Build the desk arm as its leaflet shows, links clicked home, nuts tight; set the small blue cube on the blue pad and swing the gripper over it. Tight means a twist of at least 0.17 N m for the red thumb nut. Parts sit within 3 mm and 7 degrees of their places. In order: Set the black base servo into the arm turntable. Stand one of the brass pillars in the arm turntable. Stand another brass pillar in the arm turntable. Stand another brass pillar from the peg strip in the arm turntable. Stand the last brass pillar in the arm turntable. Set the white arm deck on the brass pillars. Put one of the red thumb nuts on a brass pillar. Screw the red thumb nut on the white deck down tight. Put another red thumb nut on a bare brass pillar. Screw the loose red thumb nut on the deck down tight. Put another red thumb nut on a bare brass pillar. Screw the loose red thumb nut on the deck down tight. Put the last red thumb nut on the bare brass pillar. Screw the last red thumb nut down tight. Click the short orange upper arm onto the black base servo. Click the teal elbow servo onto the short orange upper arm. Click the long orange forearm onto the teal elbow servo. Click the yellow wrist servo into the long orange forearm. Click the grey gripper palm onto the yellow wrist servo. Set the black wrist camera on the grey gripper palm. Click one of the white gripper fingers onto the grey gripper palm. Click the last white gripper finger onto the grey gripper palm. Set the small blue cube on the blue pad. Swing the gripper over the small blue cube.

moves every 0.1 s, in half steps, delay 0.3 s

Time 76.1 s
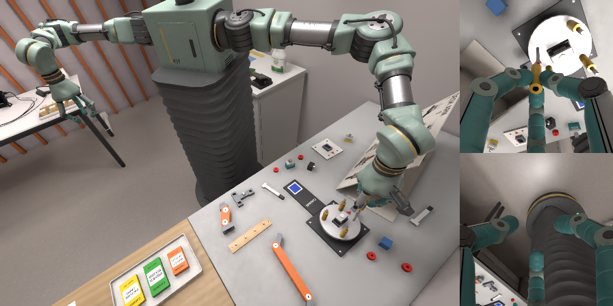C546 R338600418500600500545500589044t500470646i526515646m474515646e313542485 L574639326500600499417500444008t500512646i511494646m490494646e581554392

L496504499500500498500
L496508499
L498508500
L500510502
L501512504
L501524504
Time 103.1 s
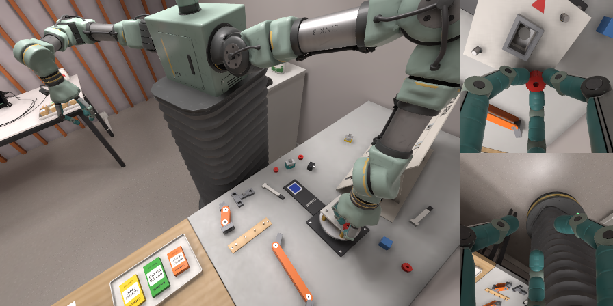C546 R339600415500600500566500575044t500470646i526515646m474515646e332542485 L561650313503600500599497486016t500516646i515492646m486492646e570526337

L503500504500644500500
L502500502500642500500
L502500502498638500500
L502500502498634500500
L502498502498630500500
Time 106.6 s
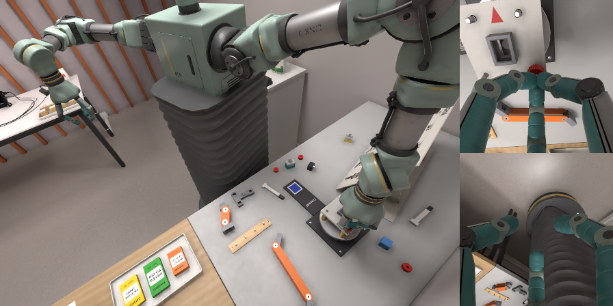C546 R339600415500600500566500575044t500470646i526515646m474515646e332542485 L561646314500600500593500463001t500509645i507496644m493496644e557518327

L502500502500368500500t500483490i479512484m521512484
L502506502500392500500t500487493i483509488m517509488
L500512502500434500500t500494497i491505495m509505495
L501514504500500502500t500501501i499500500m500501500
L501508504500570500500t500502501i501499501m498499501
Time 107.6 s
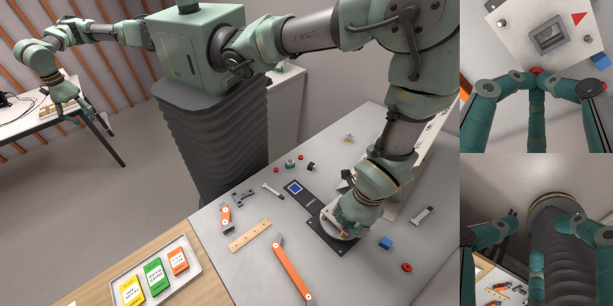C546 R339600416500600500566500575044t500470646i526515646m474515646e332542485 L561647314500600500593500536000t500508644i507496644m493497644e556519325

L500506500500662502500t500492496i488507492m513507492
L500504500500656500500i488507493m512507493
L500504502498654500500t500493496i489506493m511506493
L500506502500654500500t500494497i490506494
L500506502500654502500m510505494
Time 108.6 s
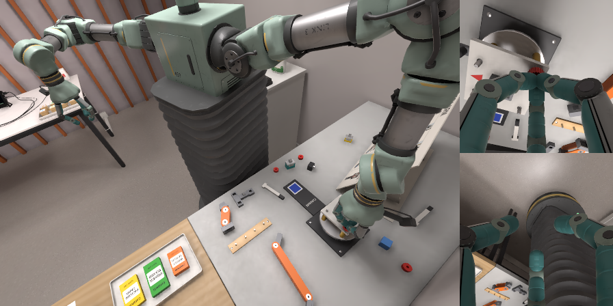C546 R339600415500600500566500575044t500470646i526515646m474515646e332542485 L561647313500600500470500405000t500507644i506497644m494497644e565521333

L500506502500654500500i493504496m507504496
L503506504500654500500
L503506504500654500500t500497499m507503497
L503506504500654500500i494504497
L502506502500654500500
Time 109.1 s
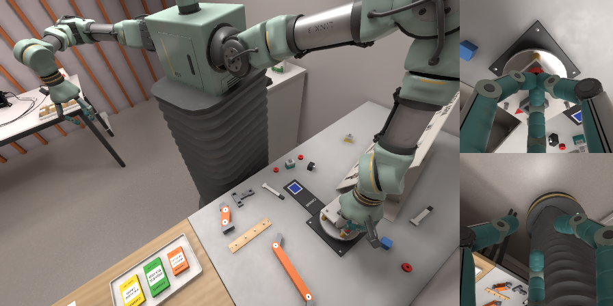C546 R339600415500600500566500575044t500470646i526515646m474515646e332542485 L561647313500600500401500485000t500507644i506497644m494497644e568522336

L502506502500654500500i494503497m506503497
L502506502500652500500t500497499i495503497
L502506502500652500500t500498499i496502498m504502498
L502506502500654500500m504501498
L502506502500628500500t500499500i497501499m503501499
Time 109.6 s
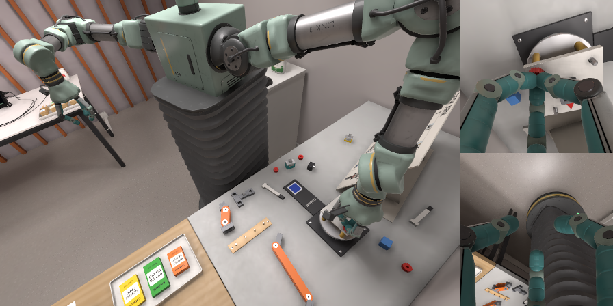C546 R339600415500600500566500575044t500470646i526515646m474515646e332542485 L561647314500600500444500583000t500508645i506497645m494497645e569522337

L502506502500580500500
Li496502498m504501498
Li497502498
Li498501499m503501499
Lm502501499
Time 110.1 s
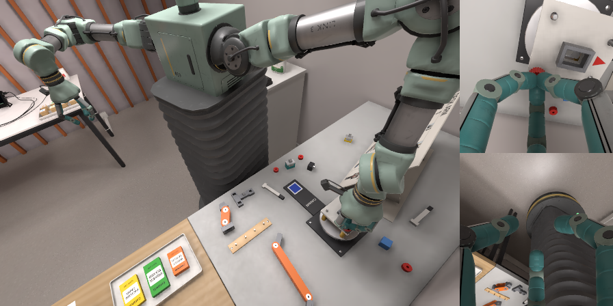C546 R339600415500600500566500575044t500470646i526515646m474515646e332542485 L561647314500600500528500596000t500508645i506497645m493497645e569523337

L502502502
L502496502
L504490501500476500500
L504490501500428500500t500499500i498501499m502501499
L502490502500382500500t500502501i503498501m498498501e498494502
L500492502500360500500
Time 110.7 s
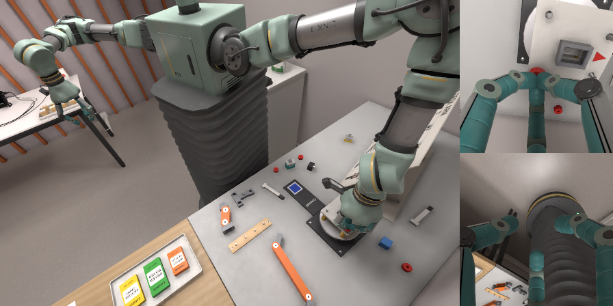C546 R339600415500600500566500575044t500470646i526515646m474515646e332542485 L561647314500600500527500596000t500508645i507496645m493496645e569522338

L498494502500352500500i502499501
L500496502500350500500
L500498502500350500500m499500501
L500498502500350500500
L500498502500350500500
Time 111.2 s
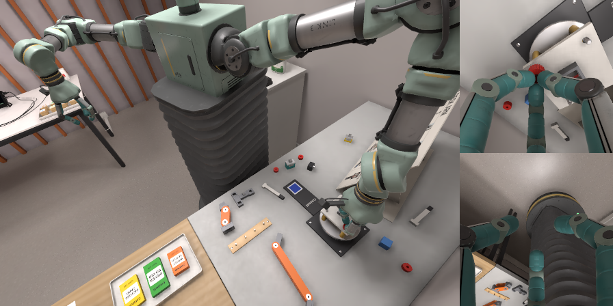C546 R339600415500600500566500575044t500470646i526515646m474515646e332542485 L561646314500600500435500576005t500510646i509495646m491495646e568521337

L500498502500350500500
L500498502500350500500e485494486
L500498502500350500500
L500496502500350500500
L502498502500350500500
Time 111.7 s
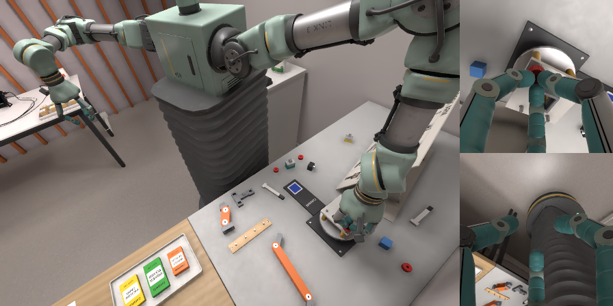C546 R339600415500600500566500575044t500470646i526515646m474515646e332542485 L561646314500600500403500475005t500510646i509495646m490495647e565520334

L502498502500350500500
L500498502500350500500
L500496502500352500500
L500496502500352500500
L500496502500352500500
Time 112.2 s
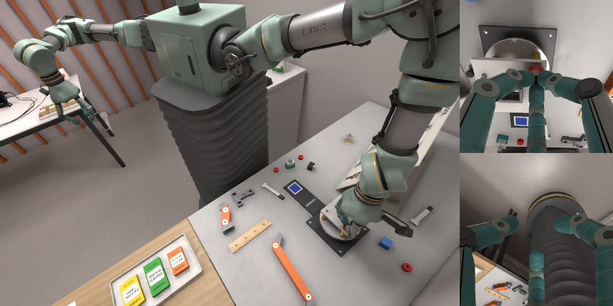C546 R339600415500600500566500575044t500470646i526515646m474515646e332542485 L561646313500600500481500402005t500510646i509495646m490495647e560519329

L501498504500350500500
L501498504500350500500
L500498502500350500500
L502496502500352500500
L502496502500352500500
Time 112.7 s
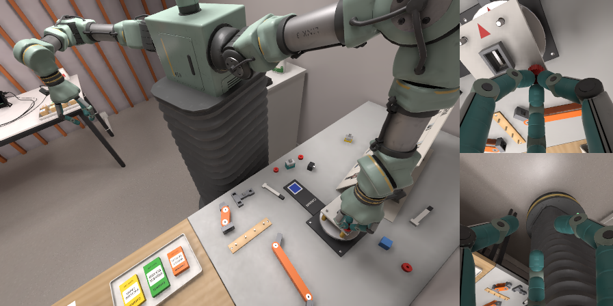C546 R339600415500600500566500575044t500470646i526515646m474515646e332542485 L561646314500600500580500440005t500510646i509495646m490495647e556518326

L500498502500352500500
L500500502500352500500
L500506502500378500500
L500512502500426500500
L500514502500496500500
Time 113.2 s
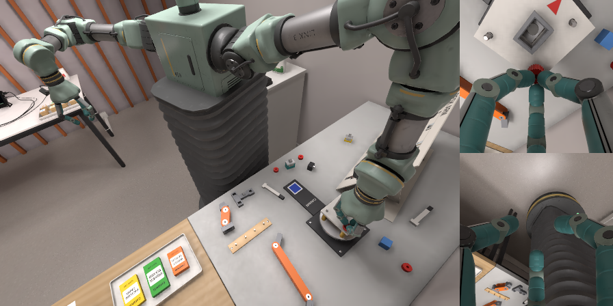C546 R339600415500600500566500575044t500470646i526515646m474515646e332542485 L561646314500600500589500546005t500510646i509495646m490495647e553518324

L501510504500568502500
L501510504500618502500
L501510504500644502500i500499501
L501510504500652500500t500501501m500499501
L503510504500654500500
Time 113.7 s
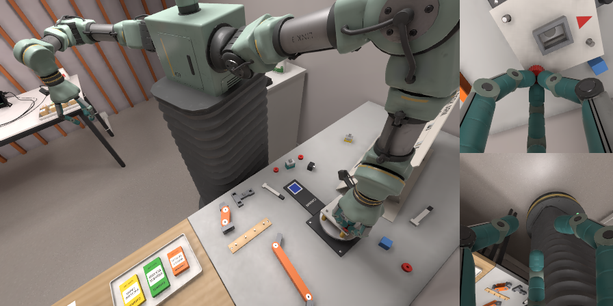C546 R339600416500600500566500575044t500470646i526515646m474515646e332542485 L561647313500600500589500546004t500510646i509495646m491495646e554519324

L503510504500654500500i501499501
L502510502500654500500
L502510502500654500500
L502510502500654500500t500502501m500499501
L502510502500654500500
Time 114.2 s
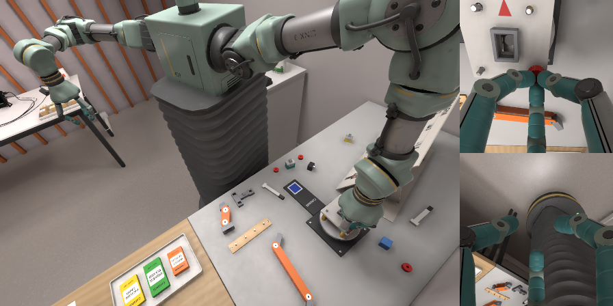C546 R339600416500600500566500575044t500470646i526515646m474515646e332542485 L561647314500600500580500441004t500510646i509495646m491495646e556519325

L502510502500654500500e520512511
L502510502500654500500
L502510502500654500500i501499501m499498501
L504510501500654500500t500503501
L502510500500654500500
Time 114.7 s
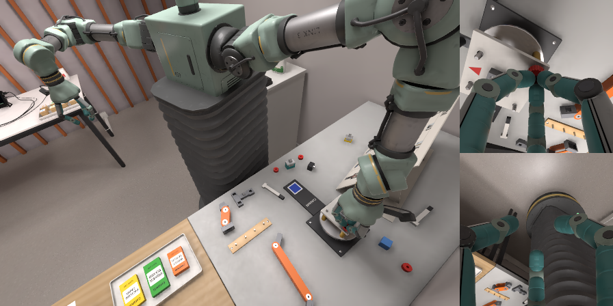C546 R339600416500600500566500575044t500470646i526515646m474515646e332542485 L561647314500600500481500402004t500510646i509495646m491495646e559520328

L502510500500654500500i502499501
L502510500500654500500
L502510500500654502500t500499500
L502510500500654502500
L502510500500654502500i502500502
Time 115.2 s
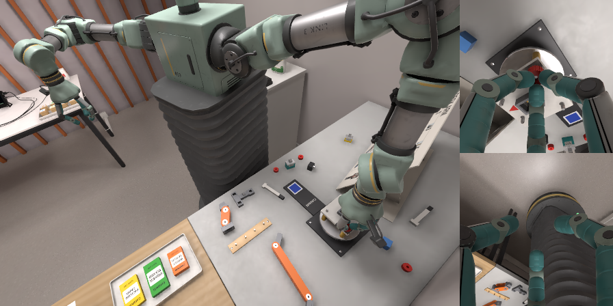C546 R339600416500600500566500575044t500470646i526515646m474515646e332542485 L561647314501600500403501474006t500513647i509494646m491495646e564521332

L502510500500654500500i503500502
L500510500500654500500
L500510500500654502500
L500510502500654502500m500497502
L500510502500654502500
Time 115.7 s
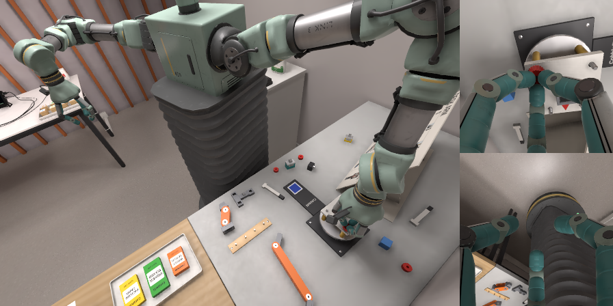C546 R339600416500600500566500575044t500470646i526515646m474515646e332542485 L561647314501600500434501575005t500511647i508495646m490496646e567522335

L498510502500628500500m500496502
L498510502502580500500
Li504499503
hold
Li504498502
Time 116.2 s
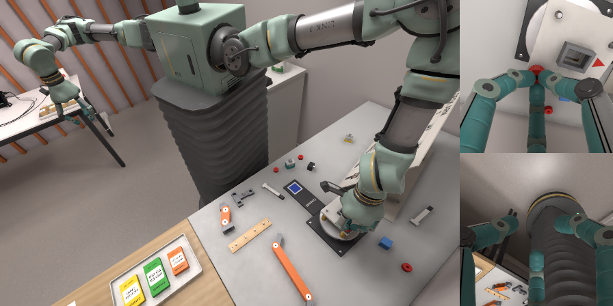C546 R339600416500600500566500575044t500470646i526515646m474515646e332542485 L561647313500600499526501597005t500511647i509495646m491496646e569522336

Lm499495501
L500508502
L500500502
L500494502500476502500m499495502
L500492502500428502500i505499503
L500492502500384500500i504499502m499499501
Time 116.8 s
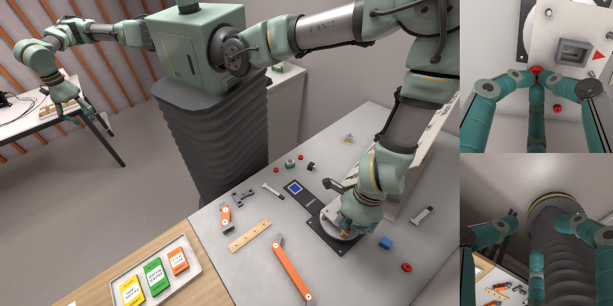C546 R339600415500600500566500575044t500470646i526515646m474515646e332542485 L561647314500600500529500596005t500511647i509495646m491495646e569522337

L500494502500360500500i501500500m500503499
L500496502500354500500i497501498
L501496504500350500500m501503499e490496492
L500498502500350500500
L500498502500350500500
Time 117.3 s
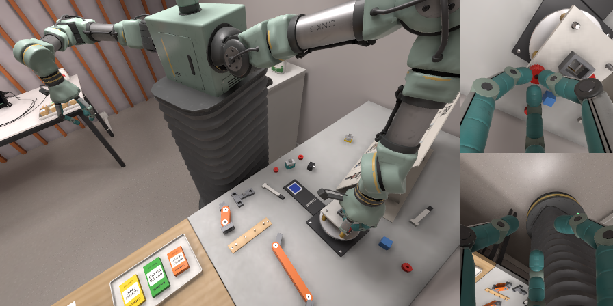C546 R339600415500600500566500575044t500470646i526515646m474515646e332542485 L561646313500600500464500593009t500511647i512494648m490492648e567521336

L500498502500350500500
L500496502500350500500
L500496502500350500500
L501498504500350500500
L500498502500350500500
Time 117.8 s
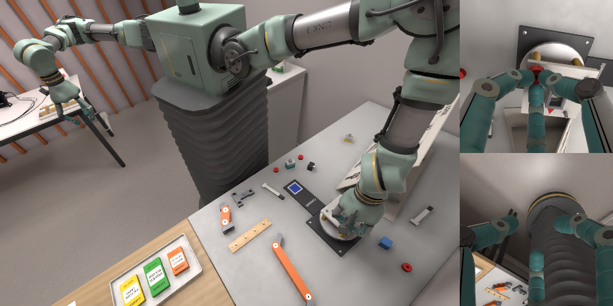C546 R339600415500600500566500575044t500470646i526515646m474515646e332542485 L561646313500600500400500508006t500511647i510495647m491494647e564520332

L500498502500352500500
L502498502500352500500
L502498502500352500500
L502498502500350500500
L500496502500350500500
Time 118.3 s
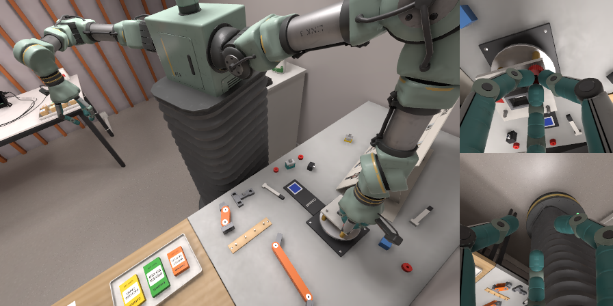C546 R339600415500600500566500575044t500470646i526515646m474515646e332542485 L561646314500600500450500414006t500511647i510495647m491494647e558519328

L500496502500352500500
L501496504500352500500
L500498502500352500500
L500498502500350500500
L500498502500352500500
